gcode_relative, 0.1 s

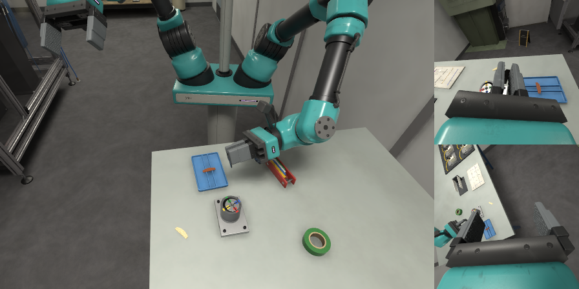R 621 -310 1229, 79 5 -61, -7 -98 -18, 94. L 700 32 1001, 39 -91 -14, -87 -32 -38, 11. Camera 1094 2 1431, -70 -2 -71, -4 100 2

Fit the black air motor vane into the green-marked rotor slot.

T2 G91 G1 X6.5 Y-0.1 Z-5.8 A-5.1 B4.6 C3.4 S9.1
